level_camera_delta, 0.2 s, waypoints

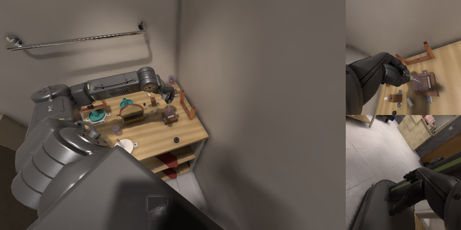R 164 810 -260, -12 99 5, -82 -7 -56, 81, tips 13 -10 103, 18 89 104, 3 90 105, -11 90 102, -24 88 86. L -22 452 453, -1 100 1, -65 0 -76, 5, tips 13 -30 105, 20 -48 106, 5 -48 105, -8 -36 49, -18 -34 44. Base. Head 35 51. Camera 1362, 0 78 62, 100 0 0

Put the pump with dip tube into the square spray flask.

R500500500 L500525500500500500495t501494499i499505498m500503499l500500500 B500500500 E499500
